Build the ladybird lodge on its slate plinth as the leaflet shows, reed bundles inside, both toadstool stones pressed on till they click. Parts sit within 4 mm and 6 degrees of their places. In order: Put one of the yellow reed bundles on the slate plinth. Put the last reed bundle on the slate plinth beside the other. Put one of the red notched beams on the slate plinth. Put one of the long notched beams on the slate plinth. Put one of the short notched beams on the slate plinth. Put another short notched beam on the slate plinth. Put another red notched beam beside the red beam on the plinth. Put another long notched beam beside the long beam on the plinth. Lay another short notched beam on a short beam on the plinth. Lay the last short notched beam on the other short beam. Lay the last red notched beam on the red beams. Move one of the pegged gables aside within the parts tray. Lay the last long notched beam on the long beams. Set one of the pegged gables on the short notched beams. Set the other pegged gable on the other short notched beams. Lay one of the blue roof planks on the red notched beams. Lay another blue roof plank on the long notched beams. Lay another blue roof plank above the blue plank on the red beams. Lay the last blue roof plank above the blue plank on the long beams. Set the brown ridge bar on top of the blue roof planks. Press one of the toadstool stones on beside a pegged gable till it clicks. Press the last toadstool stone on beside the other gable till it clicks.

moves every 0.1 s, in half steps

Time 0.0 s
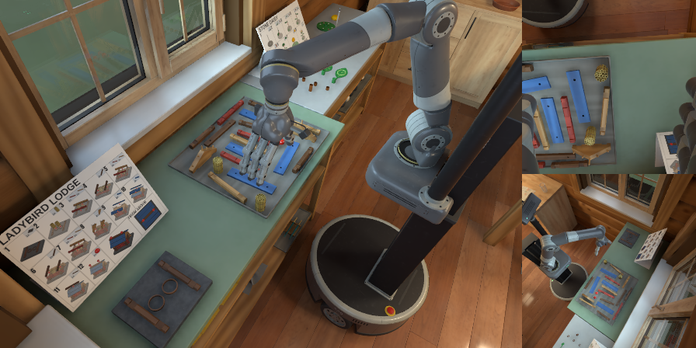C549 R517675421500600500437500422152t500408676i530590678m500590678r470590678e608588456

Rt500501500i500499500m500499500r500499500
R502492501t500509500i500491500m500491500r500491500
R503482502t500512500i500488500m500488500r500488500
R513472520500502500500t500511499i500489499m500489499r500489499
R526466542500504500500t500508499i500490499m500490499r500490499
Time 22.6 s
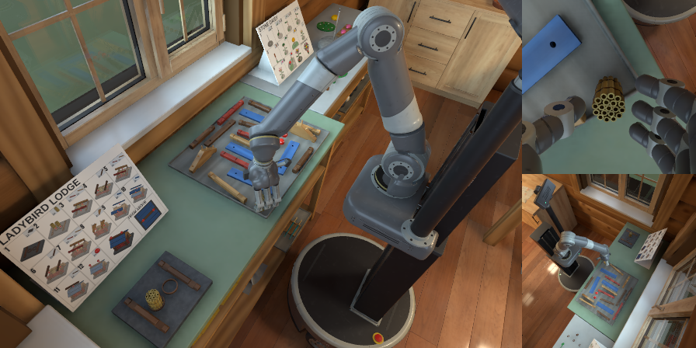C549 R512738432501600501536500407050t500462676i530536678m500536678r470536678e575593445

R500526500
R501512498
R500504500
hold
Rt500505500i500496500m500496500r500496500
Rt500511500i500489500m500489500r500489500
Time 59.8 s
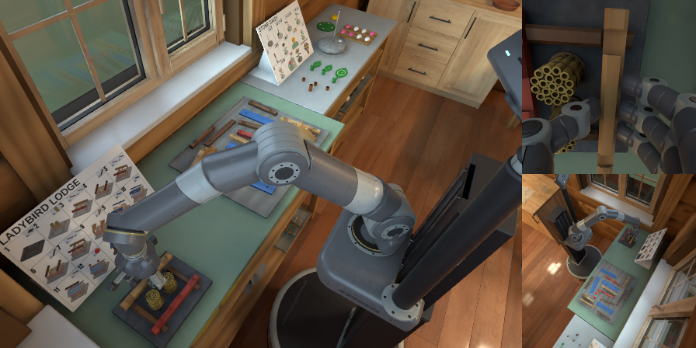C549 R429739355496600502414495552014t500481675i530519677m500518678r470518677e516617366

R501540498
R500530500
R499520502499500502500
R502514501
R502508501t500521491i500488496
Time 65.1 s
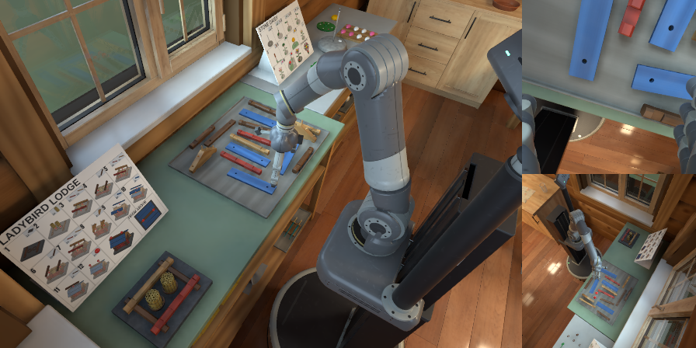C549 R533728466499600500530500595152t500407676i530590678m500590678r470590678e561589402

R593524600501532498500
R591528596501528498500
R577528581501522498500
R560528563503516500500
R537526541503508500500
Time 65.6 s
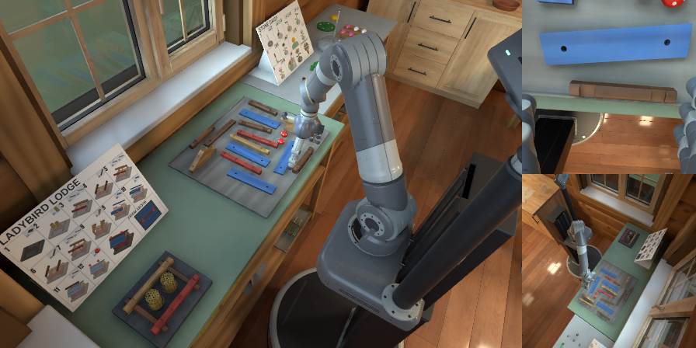C549 R555735489500600499552501585152t500407676i530590678m500590678r470590678e559596419

R519520522
R507510508
hold
R498500499
hold
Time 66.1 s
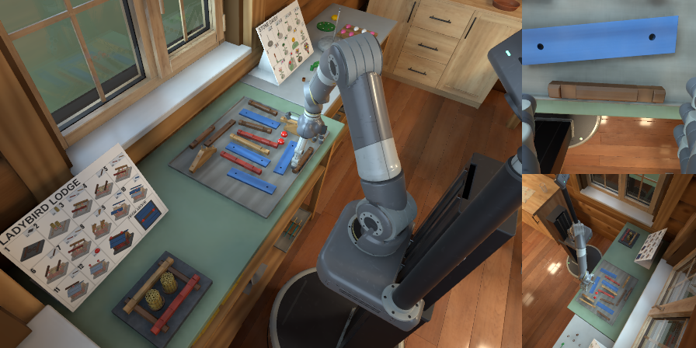C549 R557738492500600500553500585152t500407676i530590678m500590678r470590678e559598423

hold
hold
R501510498
R501522498
R501536498
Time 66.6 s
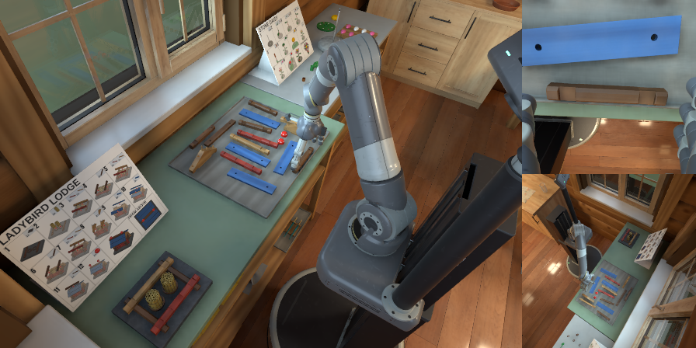C549 R557740492500600500553500585152t500407676i530590678m500590678r470590678e558599424

R500544497
R500538497
R500526500
hold
R500502500
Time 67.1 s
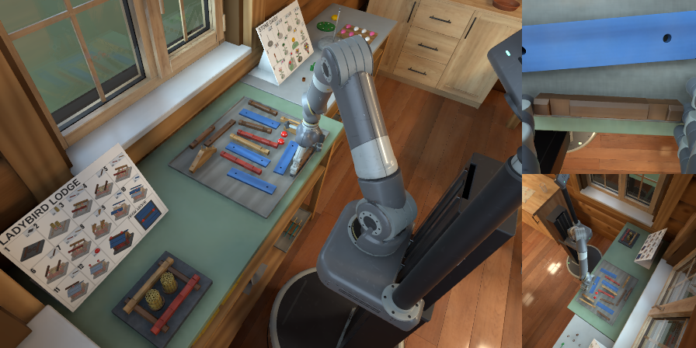C549 R557749492500600500553500585152t500407676i530590678m500591678r470590678e556603429

hold
Rt500504500i500496500m500496500r500495501
Rt500505500i500495500m500495500
Rt500501500m500501500r500495500
R500500500t500501501i500501500m500499501r500501500
Rt500505503i500500501m500496502r500499501
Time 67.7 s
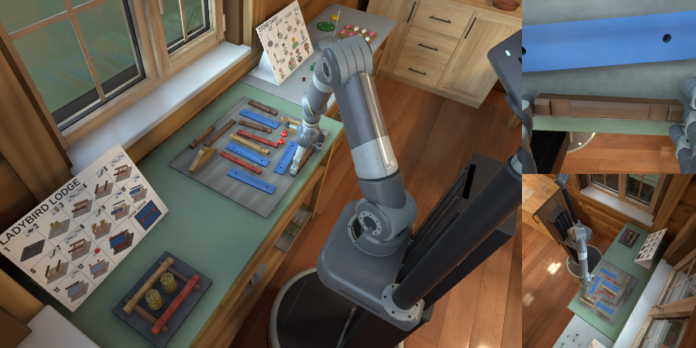C549 R557749492500600500553500585152t500409676i530587679m500590678r470586679e556603429

Rt500511504i500497501m500492502r500497501
Rt500513504i500495502r500495502
Rm500493502r500496501
Rt500509503i500497501m500490504r500497501
Rt500508502m500487504
Rm500486505
R500498500
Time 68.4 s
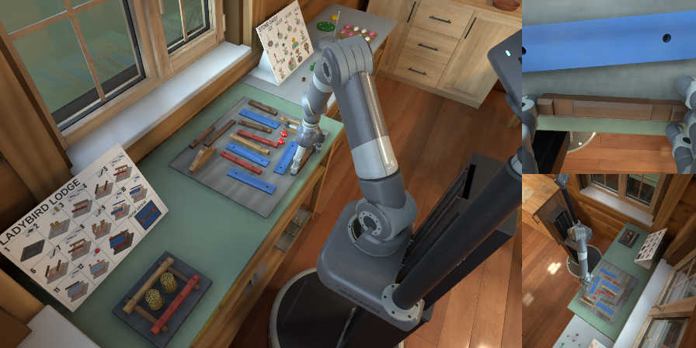C549 R557749492500600500553500585152t500414678i530581681m500591677r470581680e557603429

R499488502500502500500
R496476499
R487464488
R476456469500496500500
R452456444500488500500
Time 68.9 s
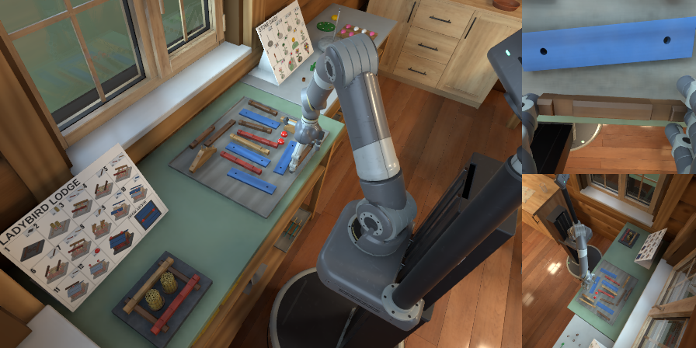C549 R554741489500600500553500585152t500414677i530581681m500591677r470581680e557599422

R433462419500478500500
R418468403500472500500
R411474398498468499500
R409480394498464499500t500507502i500499500m500485504r500499500
R409484394497460500500
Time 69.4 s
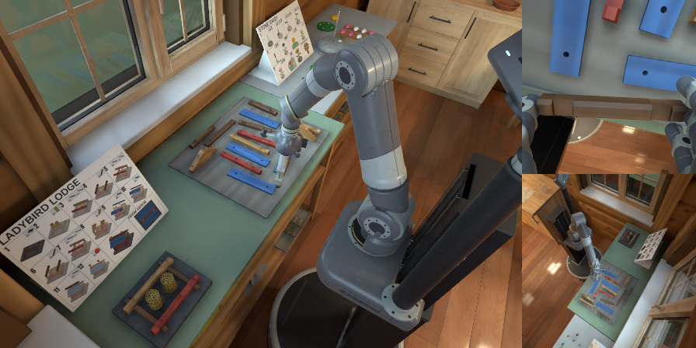C549 R535733466500600501531499595152t500414677i530581681m500591677r470581680e559590402

R409486394497458500500
R408490393498458499500
R408492393500456500500
R408492393499454502500
R409492394497454500500
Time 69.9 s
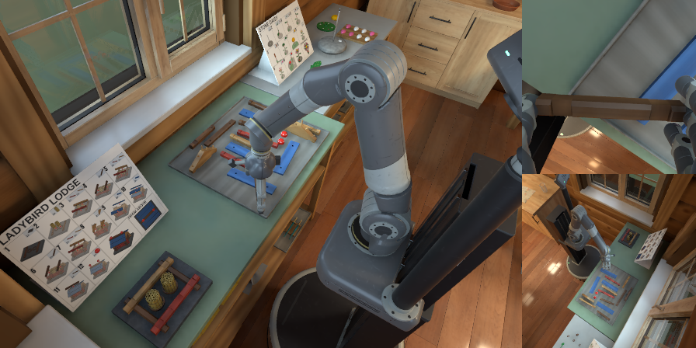C549 R508730433500600501486499599152t500413677i530580681m500589677r470580681e558587390

R409494394497454500500
R408498393499454502500
R408498393499456502500
R408500393499458502500
R408502393499458502500
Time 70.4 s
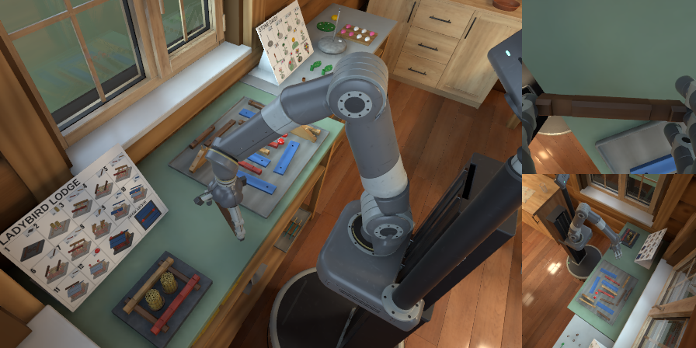C549 R482729404500600501446499584152t500413677i530580681m500589677r470580681e549590383

R409504394500460500500
R409506394500462500500
R409510394499464502500
R413514399499468502500
R427518415499476502500
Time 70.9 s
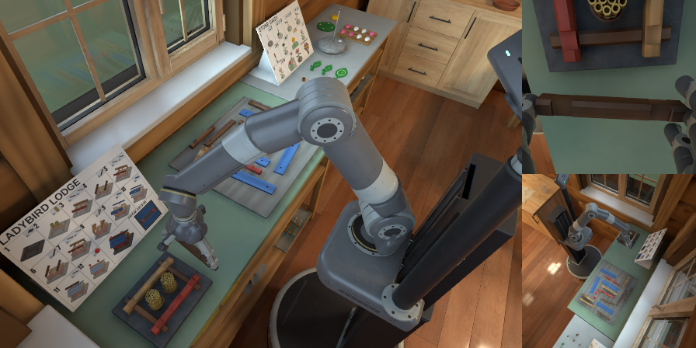C549 R458732374500600501420500560152t500413677i530580681m500589677r470580681e533599375

R443520432499484502500
R464520458499490502500
R480518480
R492512494
hold
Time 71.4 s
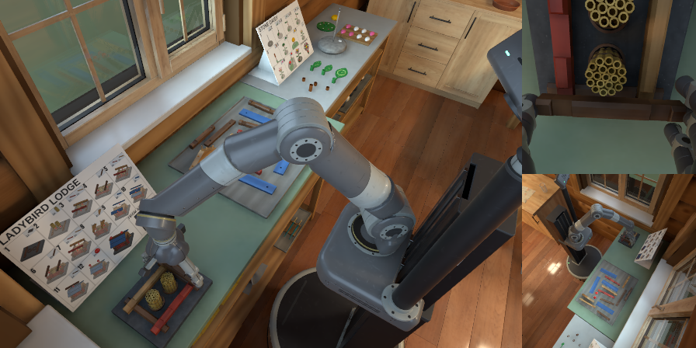C549 R448737364500600501415500553152t500413677i530580681m500589677r470580681e525606371

R502500501499500502500
hold
hold
R505506496m500486505
R509514494
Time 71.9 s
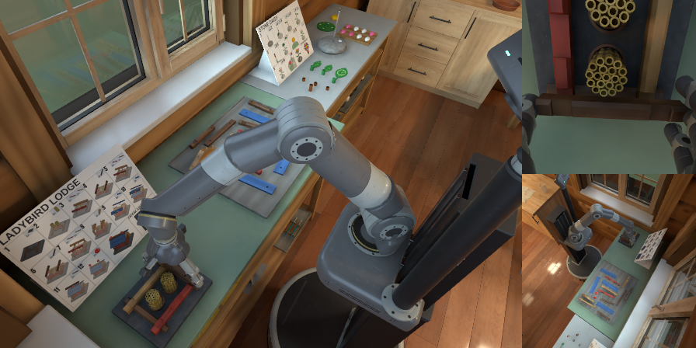C549 R449737363500600500415500553152t500413677i530580681m500589677r470580681e526606371

R508518496
R504520498i500499500m500484505r500499500
R503518500
R502512501
hold
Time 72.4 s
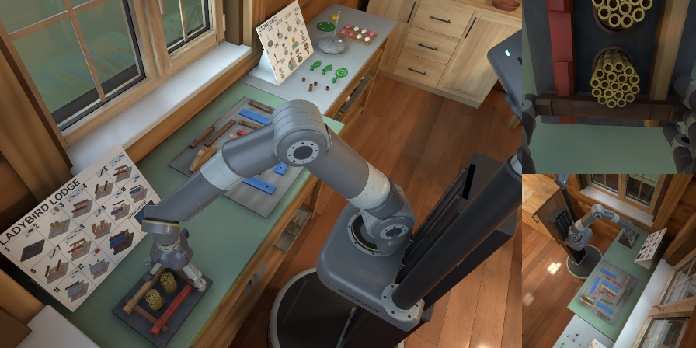C549 R450742363500600500415500553152t500413677i530579681m500589678r470579681e524607370

R500502500
R500502500
hold
R500502500501500498500t500507502m500489504
Rt500502501m500496501
Rt500499500i500501500m500501500r500501500
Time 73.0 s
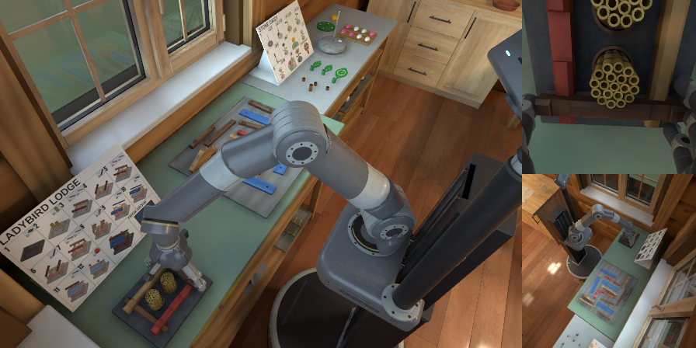C549 R450742363500600501415500553152t500411676i530579681m500590677r470579681e524608370

Rt500498500i500503500m500502500r500503500
Rt500497500i500504500r500504500
hold
hold
Rm500499501
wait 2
R502488501
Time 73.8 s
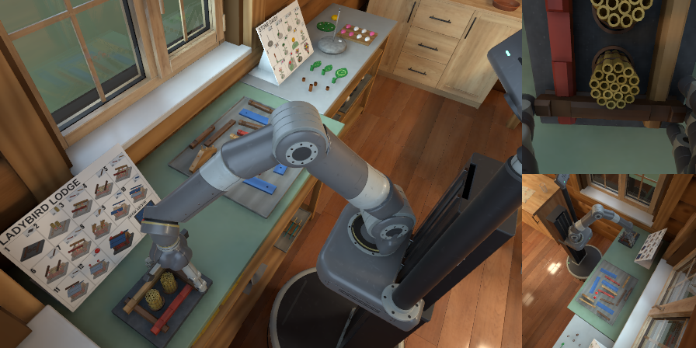C549 R450742363501600501415500553152t500408676i530583681m500592678r470583681e523608370

R502474501
R500458503
R503450510i500503499r500504499
R511452536t500499500i500505498r500506498
R523462565i500506498r500506498
